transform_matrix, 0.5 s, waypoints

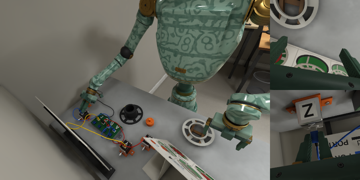R 560 -470 74, 83 -2 -55, 2 100 -1, 15. L 351 271 150, 1 0 -100, 0 100 0, 110. Base. Camera 714 188 697, -53 -51 -68, -59 79 -13
right matrix: -0.553 0.020 0.833 0.560 0.005 1.000 -0.021 -0.470 -0.833 -0.007 -0.553 0.074; gripper: 0.015
left matrix: -1.000 0.001 0.006 0.351 0.001 1.000 -0.001 0.271 -0.006 -0.001 -1.000 0.150; gripper: 0.110
base: 0.000 0.000 0.000

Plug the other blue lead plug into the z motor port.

right matrix: -0.554 0.020 0.833 0.559 0.005 1.000 -0.021 -0.469 -0.833 -0.007 -0.554 0.060; gripper: 0.000
left matrix: -1.000 0.001 0.006 0.351 0.001 1.000 -0.001 0.272 -0.006 -0.001 -1.000 0.150
